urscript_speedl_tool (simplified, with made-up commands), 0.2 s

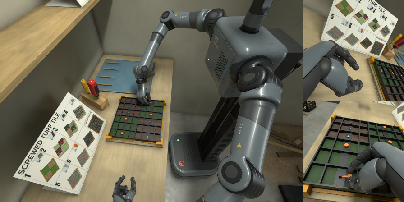R -20 814 664, 43 90 -9, -35 8 -93, 1, tips 17 34 124, 25 59 125, 6 44 75, -13 40 67. L -103 718 153, 12 41 91, 98 -18 -5, 11, tips 17 -27 123, 25 -65 125, 6 -44 75, -13 -40 67. Base. Camera 1726, 0 77 63, 100 0 0

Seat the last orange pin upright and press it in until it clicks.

right: speedl(in_tool([-0.006, 0.001, 0.013, 0.02, 0.00, -0.04]), a=5)
right: rq_move(253)
right: set_thumb([0.000, 0.000, 0.000])
right: set_index([0.000, 0.000, 0.000])
right: set_middle([0.000, 0.000, 0.000])
right: set_ring([0.000, 0.000, 0.000])
left: speedl(in_tool([0.000, 0.000, 0.000, 0.00, 0.00, 0.00]), a=5)
left: rq_move(226)
left: set_thumb([0.000, 0.000, 0.000])
left: set_index([0.000, 0.000, 0.000])
left: set_middle([0.000, 0.000, 0.000])
left: set_ring([0.000, 0.000, 0.000])
set_base([0.000, 0.000, 0.00])
